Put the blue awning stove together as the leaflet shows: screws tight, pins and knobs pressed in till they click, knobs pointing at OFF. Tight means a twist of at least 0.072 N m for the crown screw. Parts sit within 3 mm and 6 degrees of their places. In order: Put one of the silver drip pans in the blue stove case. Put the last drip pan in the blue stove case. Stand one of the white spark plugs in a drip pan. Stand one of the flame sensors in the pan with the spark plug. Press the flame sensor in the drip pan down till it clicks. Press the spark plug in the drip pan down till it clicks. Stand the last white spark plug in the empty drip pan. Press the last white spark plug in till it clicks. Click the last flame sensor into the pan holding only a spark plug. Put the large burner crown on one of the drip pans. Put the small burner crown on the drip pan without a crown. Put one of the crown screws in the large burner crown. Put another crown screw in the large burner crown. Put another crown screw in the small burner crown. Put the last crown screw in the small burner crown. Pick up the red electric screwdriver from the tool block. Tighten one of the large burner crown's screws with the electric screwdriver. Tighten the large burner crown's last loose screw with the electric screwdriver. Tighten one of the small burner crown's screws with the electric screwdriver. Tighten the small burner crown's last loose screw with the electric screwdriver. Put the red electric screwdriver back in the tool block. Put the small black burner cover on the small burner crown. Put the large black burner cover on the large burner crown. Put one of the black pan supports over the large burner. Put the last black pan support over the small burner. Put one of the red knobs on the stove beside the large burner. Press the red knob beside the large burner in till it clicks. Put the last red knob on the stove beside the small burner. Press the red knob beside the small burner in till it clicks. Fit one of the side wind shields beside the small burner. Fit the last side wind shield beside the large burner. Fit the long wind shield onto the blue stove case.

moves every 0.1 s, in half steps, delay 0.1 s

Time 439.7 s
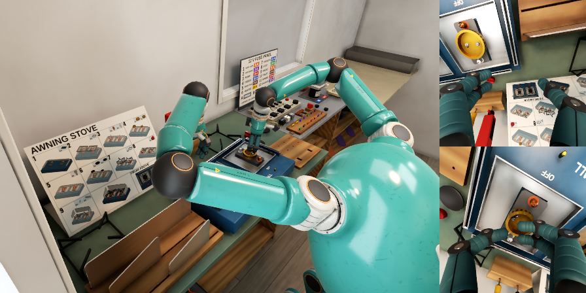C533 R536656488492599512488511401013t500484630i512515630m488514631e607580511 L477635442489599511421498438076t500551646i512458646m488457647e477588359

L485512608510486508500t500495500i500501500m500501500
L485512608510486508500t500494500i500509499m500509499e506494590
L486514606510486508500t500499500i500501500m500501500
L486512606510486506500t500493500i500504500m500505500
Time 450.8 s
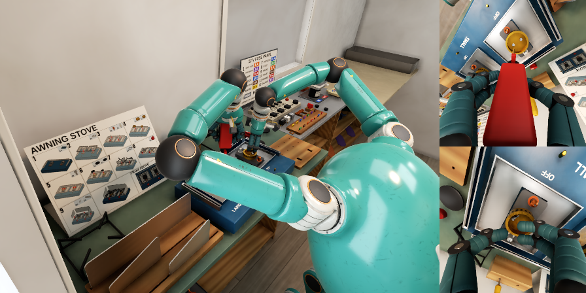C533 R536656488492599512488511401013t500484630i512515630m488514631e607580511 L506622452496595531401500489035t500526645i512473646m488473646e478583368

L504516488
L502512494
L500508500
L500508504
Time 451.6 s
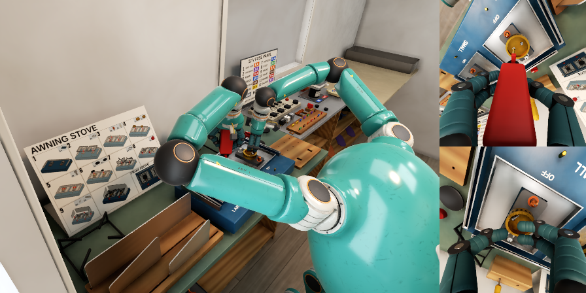C533 R536656488492599512488511401013t500484630i512515630m488514631e607580511 L507627451496595531401500489035t500526645i512473646m488473646e477585366

L500502506
hold
L500500504
L500500506
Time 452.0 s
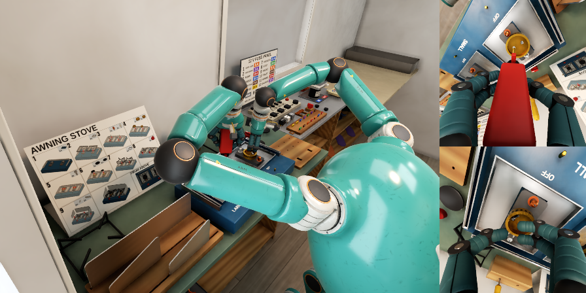C533 R536656488492599512488511401013t500484630i512515630m488514631e607580511 L507627452496595530401500489035t500526645i512474646m488473646e477585367

hold
hold
L500500498
L500500496
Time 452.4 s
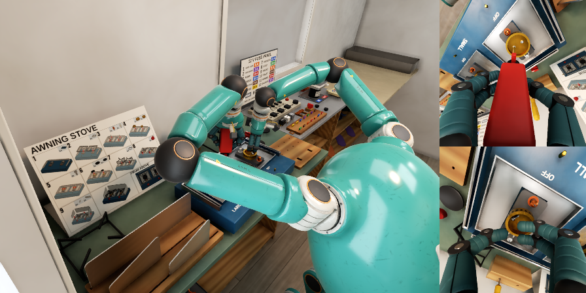C533 R536656488492599512488511401013t500484630i512515630m488514631e607580511 L507627452496595530401500489035t500526645i512474646m488473646e477585368

hold
hold
hold
hold
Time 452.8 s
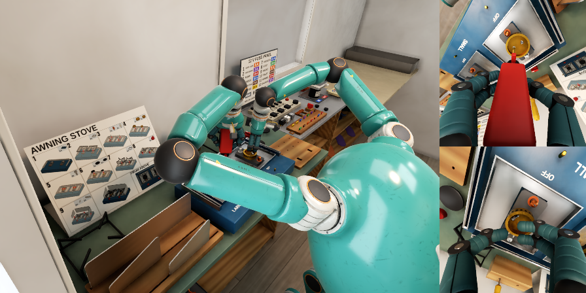C533 R536656488492599512488511401013t500484630i512515630m488514631e607580511 L507627452496595530401500489035t500526645i512474646m488473646e477585367

hold
hold
L500504500
L500508500
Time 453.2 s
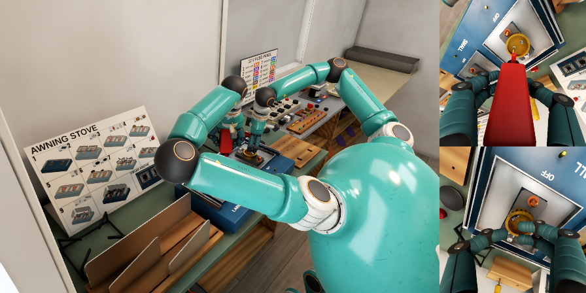C533 R536656488492599512488511401013t500484630i512515630m488514631e607580511 L507627452496595530401500489035t500526645i512474646m488473646e477585367

L500512500
L500516500
L500516500
L498518498
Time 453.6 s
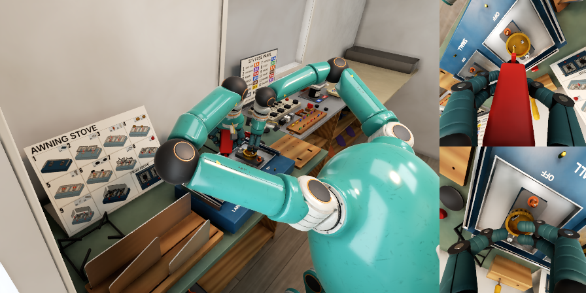C533 R536656488492599512488511401013t500484630i512515630m488514631e607580511 L507627452496595531401500489035t500525644i512473646m488473646e477585367

Lt500466484m500531487
L498516500
hold
hold
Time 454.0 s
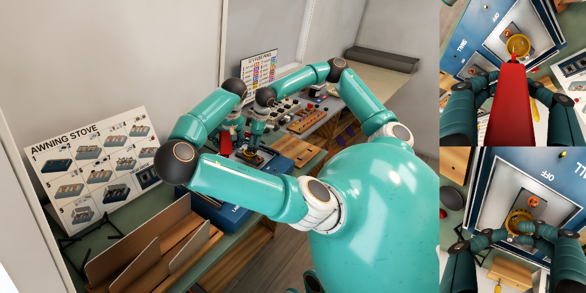C533 R536656488492599512488511401013t500484630i512515630m488514631e607580511 L507628452496595531401500489035t500526645i512474646m488473646e477585367

L498510500e502496496
hold
hold
L500512500
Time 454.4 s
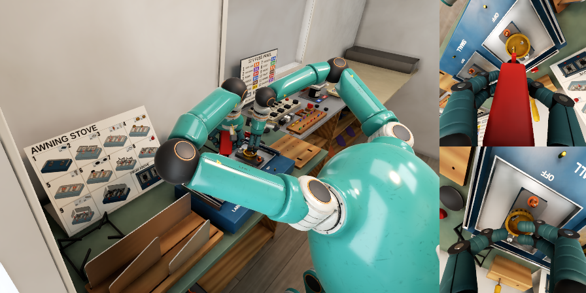C533 R536656488492599512488511401013t500484630i512515630m488514631e607580511 L507628452496595531401499489035t500526644i512474646m488473646e477585366

hold
hold
hold
hold
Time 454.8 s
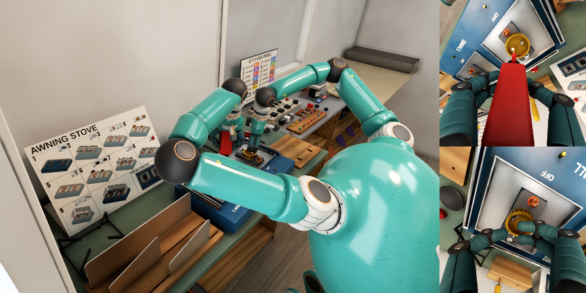C533 R536656488492599512488511401013t500484630i512515630m488514631e607580511 L507628452496595531401499489035t500526644i512474646m488473646e477585366

L500514500
hold
hold
hold
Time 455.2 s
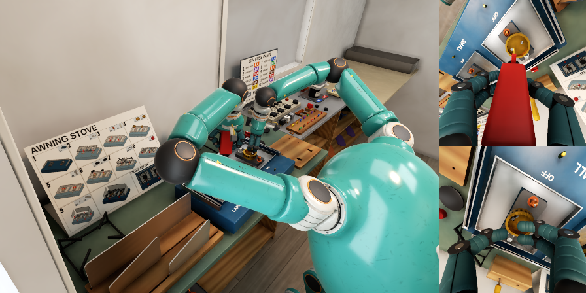C533 R536656488492599512488511401013t500484630i512515630m488514631e607580511 L507628452496595531401499489035t500526644i512474646m488473646e477585366

hold
hold
L500514500
hold
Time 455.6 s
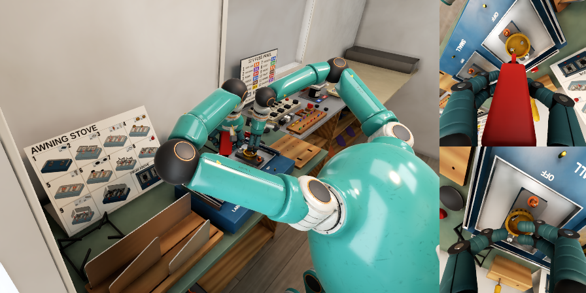C533 R536656488492599512488511401013t500484630i512515630m488514631e607580511 L507629452496595531401499489035t500526644i512474646m488473646e477585366

hold
hold
hold
hold
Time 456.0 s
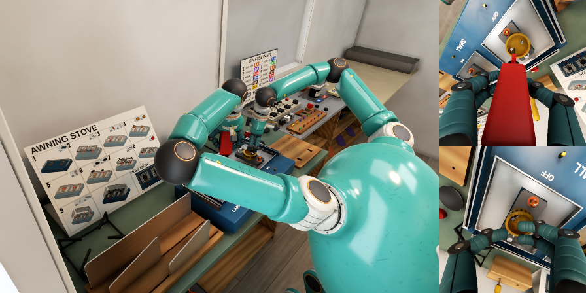C533 R536656488492599512488511401013t500484630i512515630m488514631e607580511 L507629452496595532401499489035t500526644i512474646m488473646e477585366

hold
hold
hold
hold
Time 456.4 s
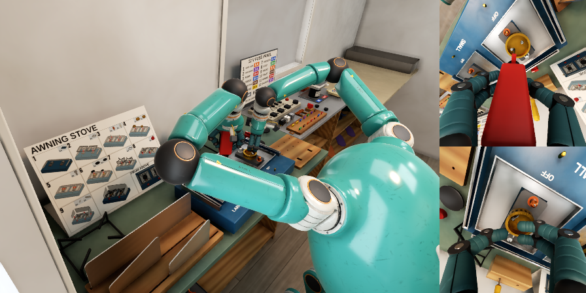C533 R536656488492599512488511401013t500484630i512515630m488514631e607580511 L507629452496595532401499489035t500526644i512474646m488473646e477585366

hold
hold
hold
hold
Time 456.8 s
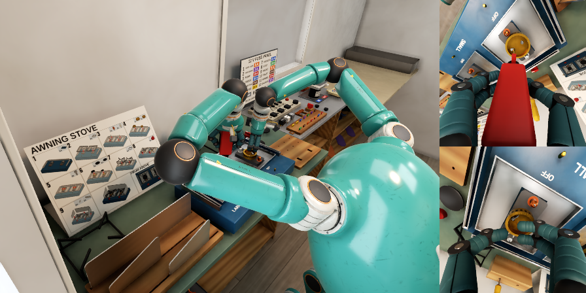C533 R536656488492599512488511401013t500484630i512515630m488514631e607580511 L507629452496595532401499489035t500526644i512474646m488473646e477585366

hold
hold
hold
hold
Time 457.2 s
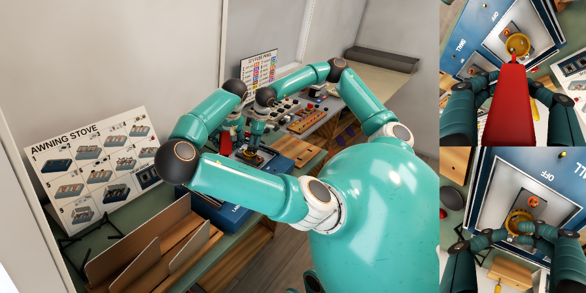C533 R536656488492599512488511401013t500484630i512515630m488514631e607580511 L507629452496595531401499489035t500526644i512474646m488473646e477585366

hold
hold
hold
hold
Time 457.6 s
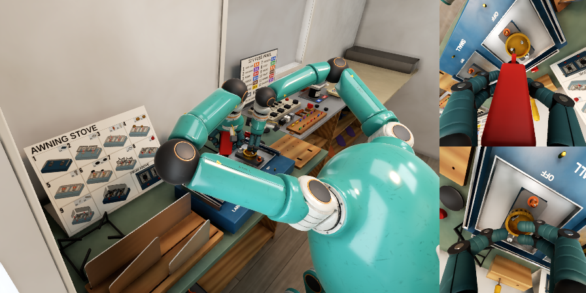C533 R536656488492599512488511401013t500484630i512515630m488514631e607580511 L507629452496595531401499489035t500526644i512474646m488473646e477585366

hold
hold
hold
hold
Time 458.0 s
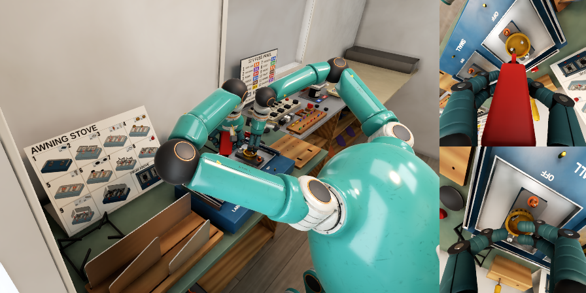C533 R536656488492599512488511401013t500484630i512515630m488514631e607580511 L507629452496595532401499489035t500526644i512474646m488473646e477585366

hold
hold
hold
hold
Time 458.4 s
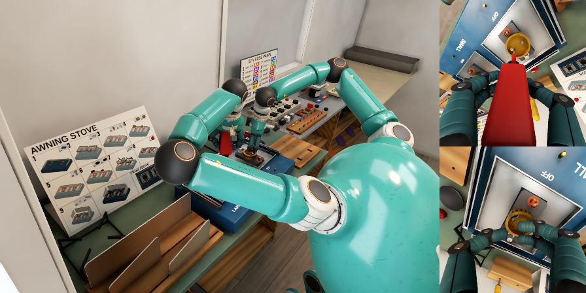C533 R536656488492599512488511401013t500484630i512515630m488514631e607580511 L507629452496595532401499489035t500526644i512474646m488473646e477585366

hold
hold
hold
hold
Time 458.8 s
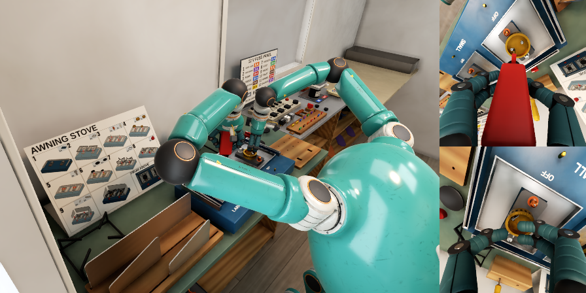C533 R536656488492599512488511401013t500484630i512515630m488514631e607580511 L507629452496595531401499489035t500526644i512474646m488473646e477585366

hold
hold
hold
hold
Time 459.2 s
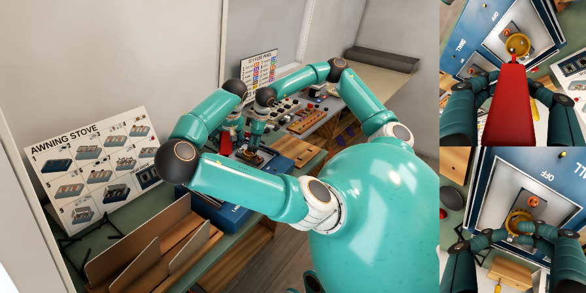C533 R536656488492599512488511401013t500484630i512515630m488514631e607580511 L507629452496595531401499489035t500526644i512474646m488473646e477585366

Lt500466485
hold
hold
hold
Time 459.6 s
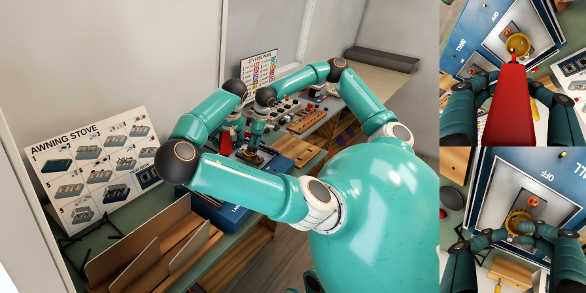C533 R536656488492599512488511401013t500484630i512515630m488514631e607580511 L507629452496595532401499489035t500526645i512474646m488474646e477585366

hold
hold
hold
hold
